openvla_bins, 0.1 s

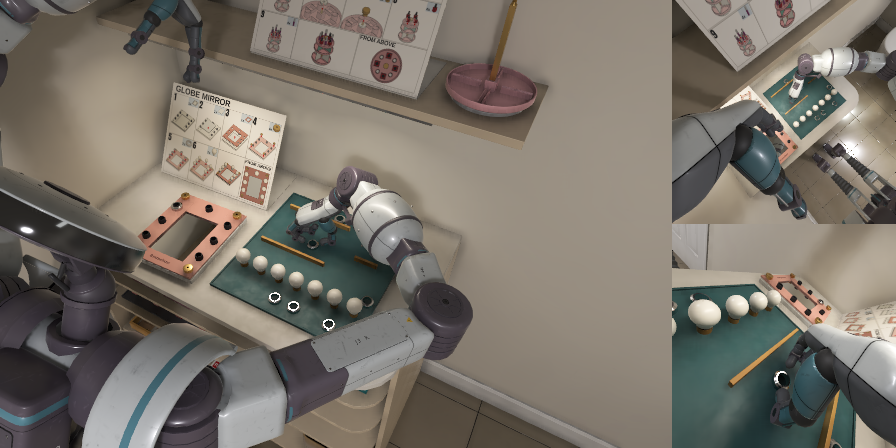R -68 54 1365, -2 71 71, -99 -13 10, 24, tips 24 27 134, 25 89 135, 8 54 93. L -337 -322 922, -30 95 8, -53 -10 -84, 119, tips 21 14 152, 30 -130 154, 6 -130 154. Base. Camera 1017, 3 -71 -70

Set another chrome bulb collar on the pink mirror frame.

128 128 129 128 128 128 27 128 131 128 128 125 128 128 128 128 128 128 128 128 128 128 255 128 128 128 128 128 128 128 128 128 128 128 128
